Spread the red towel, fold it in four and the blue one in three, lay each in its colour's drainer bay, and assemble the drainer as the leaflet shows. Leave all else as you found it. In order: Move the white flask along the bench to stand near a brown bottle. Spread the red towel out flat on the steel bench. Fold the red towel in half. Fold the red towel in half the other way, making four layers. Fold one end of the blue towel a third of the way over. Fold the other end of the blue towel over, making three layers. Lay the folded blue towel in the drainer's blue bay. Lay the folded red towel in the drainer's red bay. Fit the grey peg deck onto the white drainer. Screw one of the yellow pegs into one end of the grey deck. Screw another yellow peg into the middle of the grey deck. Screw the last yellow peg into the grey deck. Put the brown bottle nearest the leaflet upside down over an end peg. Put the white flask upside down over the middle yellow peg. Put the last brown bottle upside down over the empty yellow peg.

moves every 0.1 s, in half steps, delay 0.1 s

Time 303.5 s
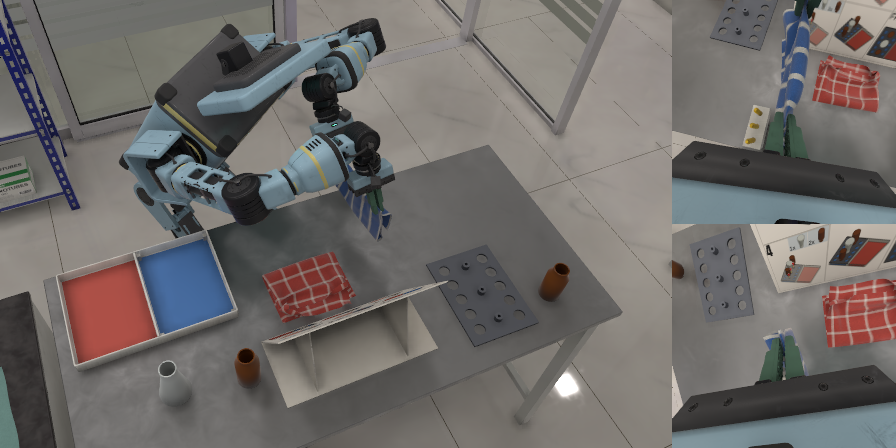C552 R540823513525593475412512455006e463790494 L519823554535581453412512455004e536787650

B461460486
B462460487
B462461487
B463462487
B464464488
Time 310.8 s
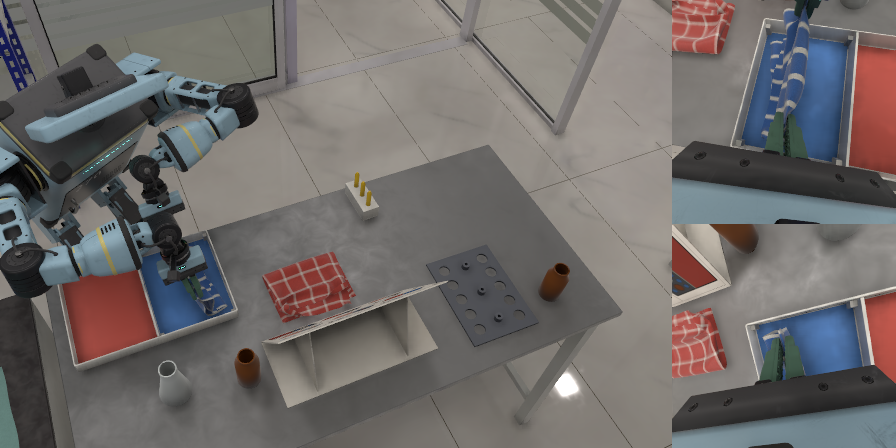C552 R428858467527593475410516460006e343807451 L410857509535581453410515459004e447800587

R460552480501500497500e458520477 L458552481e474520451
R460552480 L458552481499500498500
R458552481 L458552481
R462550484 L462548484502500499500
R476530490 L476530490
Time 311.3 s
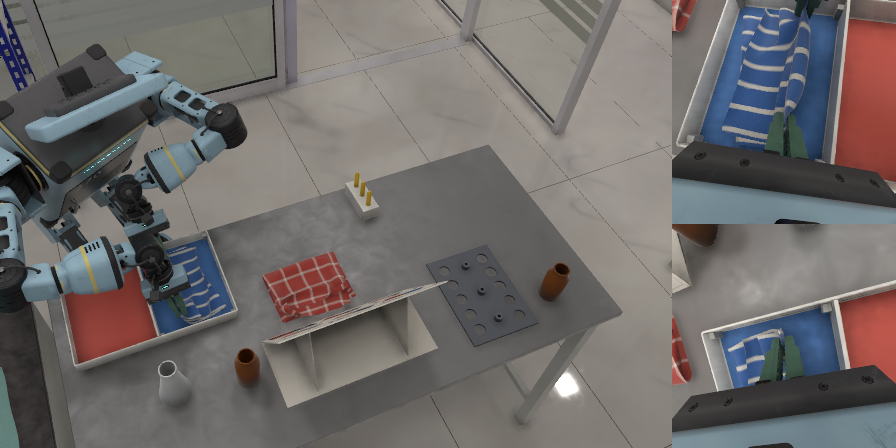C552 R416873462529593475410517460006e330814444 L397872503536581453410517459004e439809571

hold
hold
hold
hold
hold
hold
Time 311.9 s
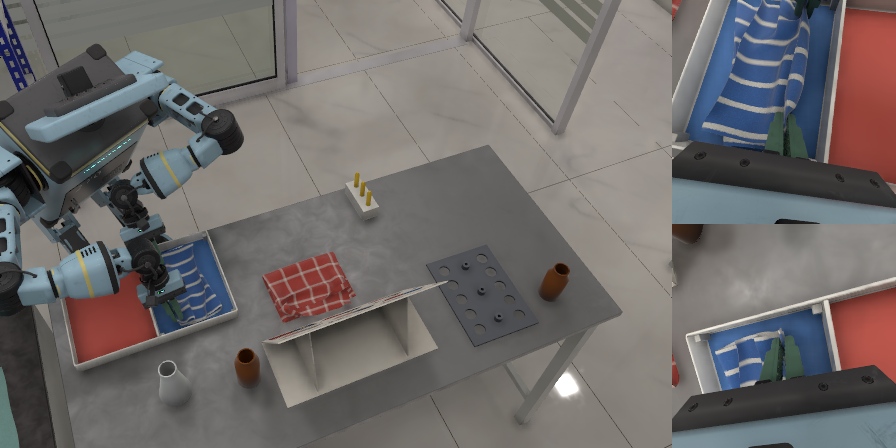C552 R415874461528593475410517460006e329815444 L396874503537581454410517460004e438810570

R500500500500500500534 L502500499500500500536
R499498498
L500498500
R500498500
R501498502 L501496502
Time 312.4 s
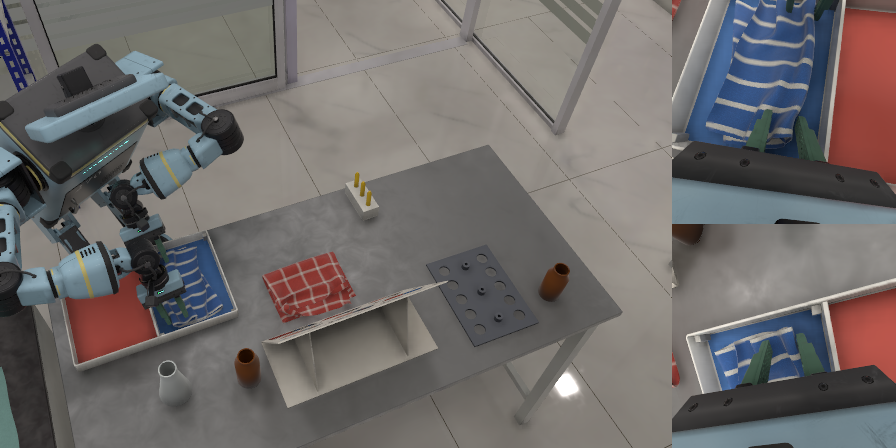C552 R415874461528593475410517460040e329815444 L396873503537581454410517460040e438810570

R500492500 L500492500
R496466497 L496464497
R491436496 L491434496e493458504
R488418495e484460499 L488414495e495468503
R491416500500498500520e486458503 L493412499500504500520e495450512
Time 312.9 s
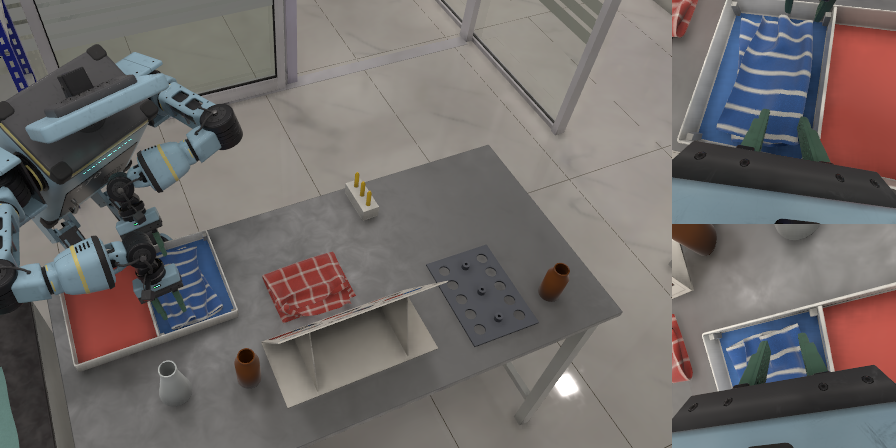C552 R414865460529593475410517460040e328812444 L395864502537581453410517460040e437805571

R501428515500486500500e493464504 L517432511504512500500
R510450531498476501500 L541454526512524501500
R518472543496468500500 L557482535514530501500
R521496548494464501500 L565504538516534501500
R521508548496464502500 L568514539516536501500
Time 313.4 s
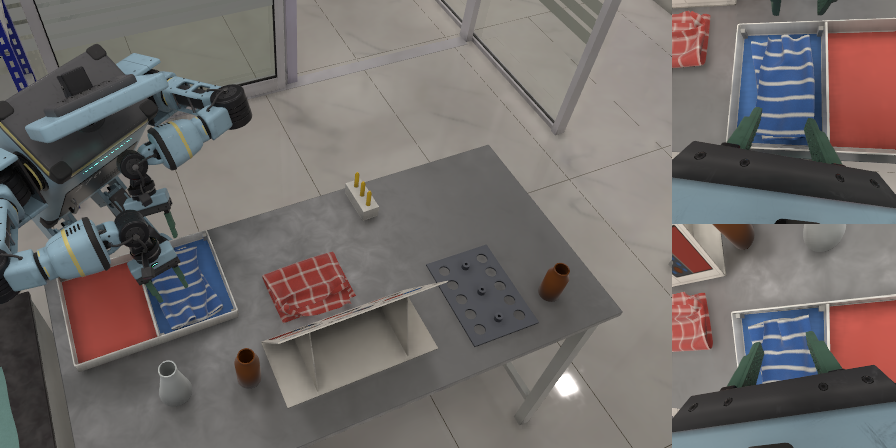C552 R416851468533592480421516441060e329804445 L406851509526585455404520482060e446799586

R521510548496464502500 L566514540516534501500
R521510548496462502500 L567514541516534501500e532514578
R522510550496462500500 L567514541516536501500
R521510548496464500500e524500510 L568512543516536501500
R519510549496464502500e524496512 L568514543516534501500
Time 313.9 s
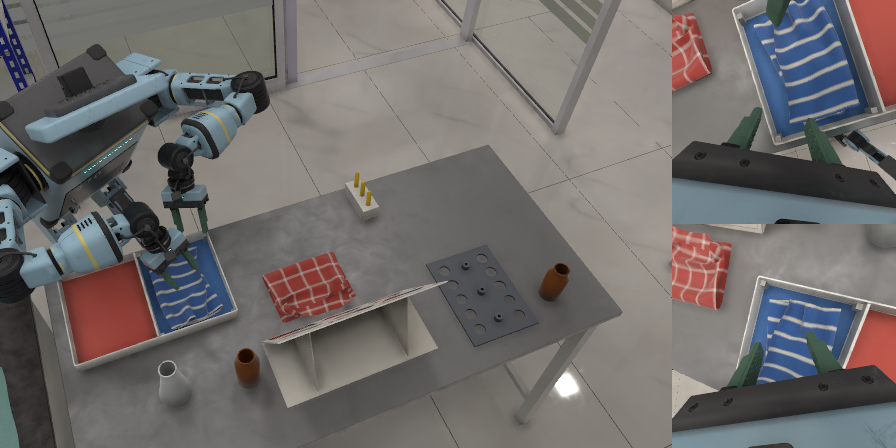C552 R421853480538592488443512419060e334806447 L422855518513591461403519514060e454803604

R519510549496464502500 L570514542516534501500
R520510551496464502500 L567516541516536501500
R522508550497464499500 L567512541516536501500
R519510549497462499500 L568512543516534501500
R519510549496462500500 L568512543516534501500
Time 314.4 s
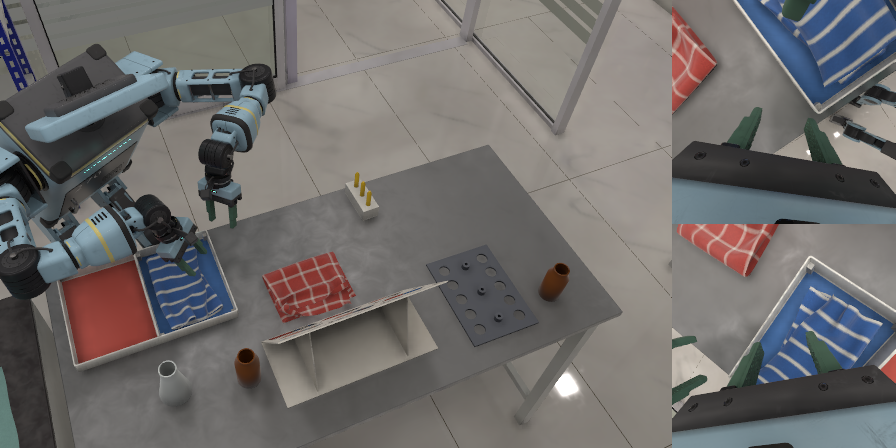C552 R427856493539592498473509404060e341807450 L440858530501596472412514546060e458808618

R519510549496464502500 L569512545518536500500e503506523
R519510549496464502500 L569512545518536500500e501504515
R519508549496464500500 L570514542515534499500e502504512
R517510550496464500500 L568516543516534501500e501506506
R517508550496464502500 L565510542515534499500e501502502
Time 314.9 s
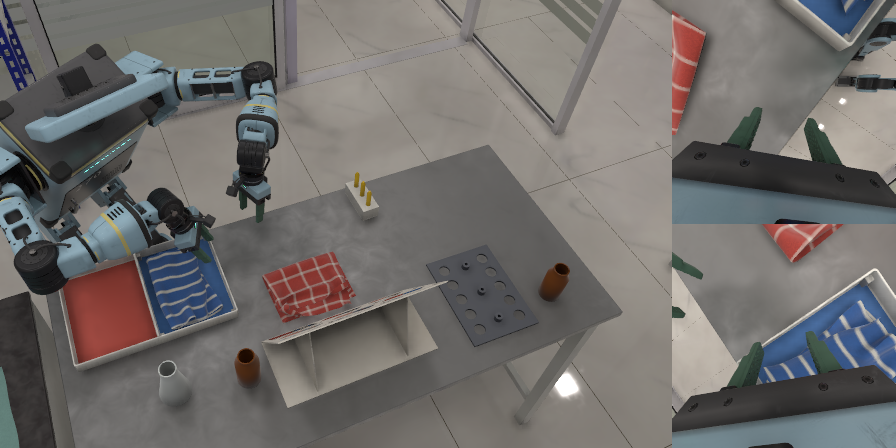C552 R432859507537593507508505400060e349809455 L459862541494599488432504573060e459811624

R519510549496462502500 L541506526509522500500
R519510549496462500500e532506526
R516510548497464499500e530500527 L500500500
R516510548496464500500e531506529 L500500500
R518510547496464502500e532512531
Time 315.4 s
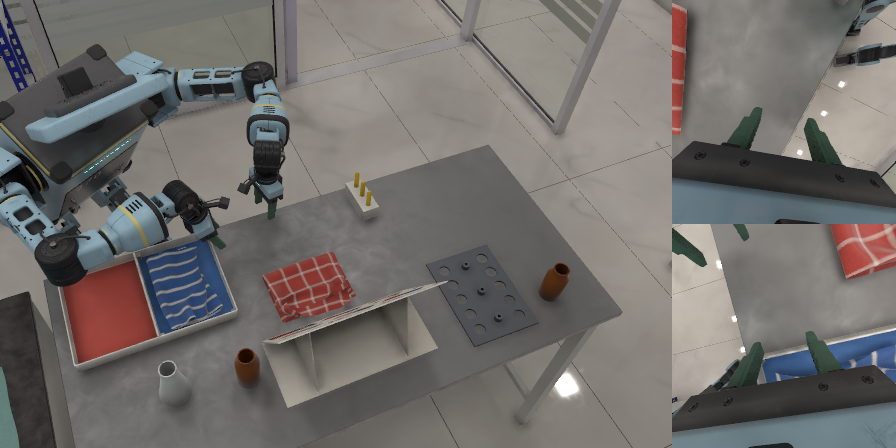C552 R437861520532593516541502409060e358810462 L466863546492600495442500582060e459811625

R517510545496466502500e530508531
R511504528498478501500e517504518
R503502510
hold
hold
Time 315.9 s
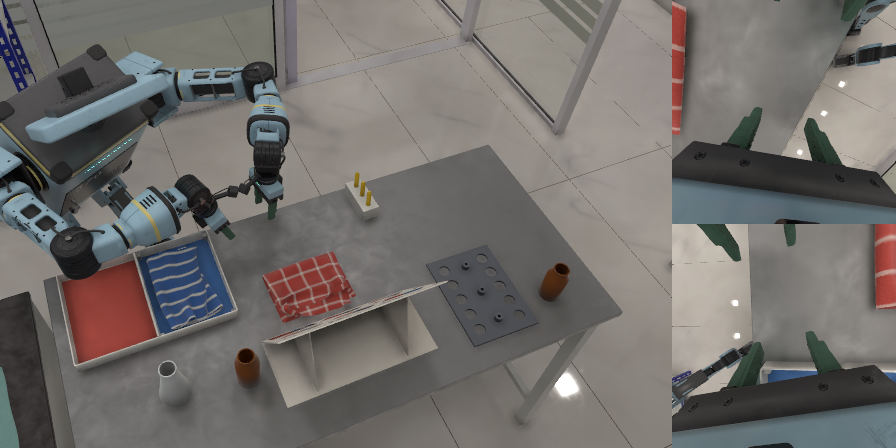C552 R440863527527594520559500419060e364812468 L466863546493600495442500581060e459811625

B501501500
B506504496
B517510490
B529518483
B540524477
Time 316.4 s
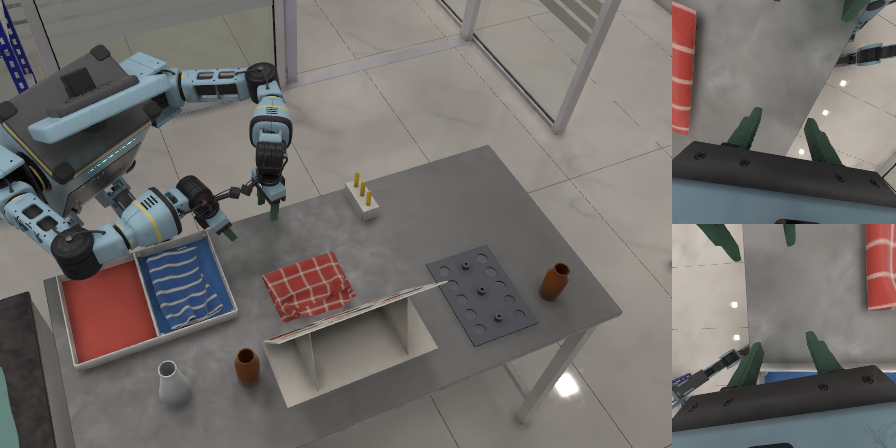C552 R443862525528594519557500418060e366812467 L470862543493600495443501583060e463811623

B548528472
R503502501500500500500 B552530469
B553531468
B551530469
B546528472
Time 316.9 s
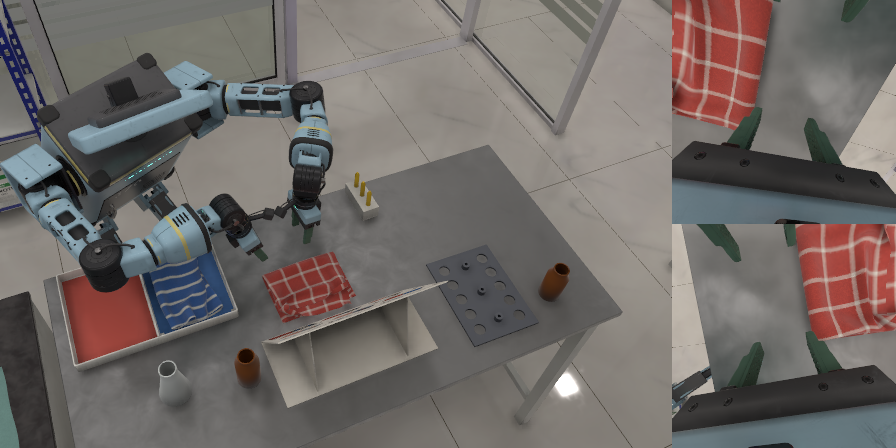C552 R467863508530594516547500412060e383812460 L496863523492600496453500588060e495811605

B539523477
B528517483
B516510490
R494496501
hold
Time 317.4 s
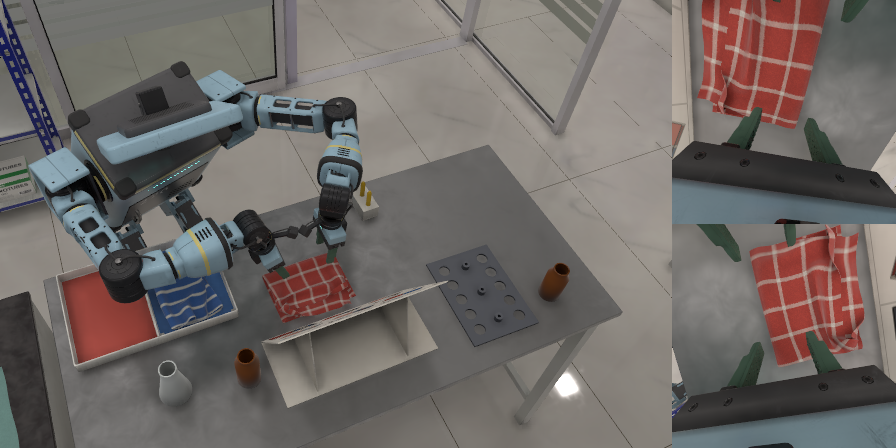C552 R481863497531594514541500409060e395812453 L510863510491600496459500591060e518811589

hold
hold
hold
hold
hold
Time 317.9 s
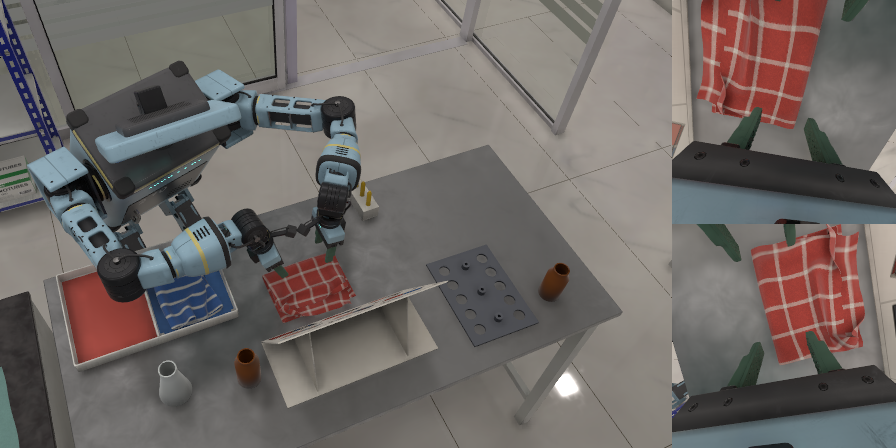C552 R480863497531594514541500409060e394812453 L509863511492600496459500591060e517811590

R504514500 L504514500
R508526498 L508526498
R506522499 L506522499
hold
R500500500
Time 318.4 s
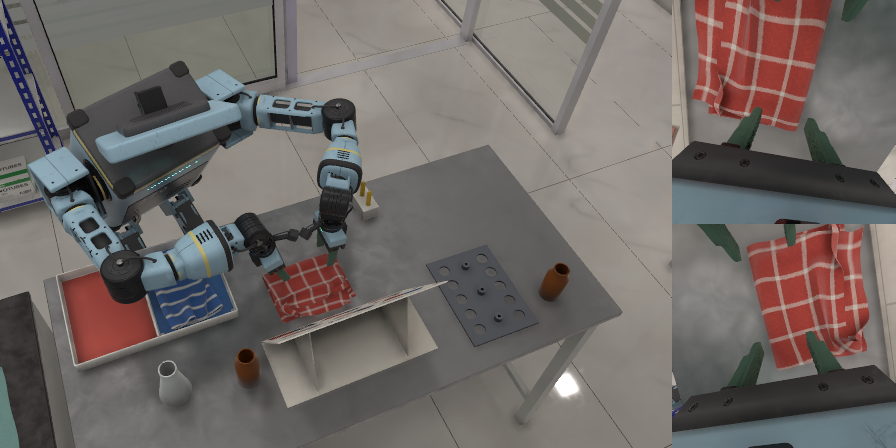C552 R481866497531594514542500409060e395814454 L510867510492600496459500591060e518813589

hold
R500504500 L501504502499498498500
R492524502495496498500 L496524509495496496500
R484544504490492494500 L491544518491494496500
R484546504491494496500 L492548515491494496500
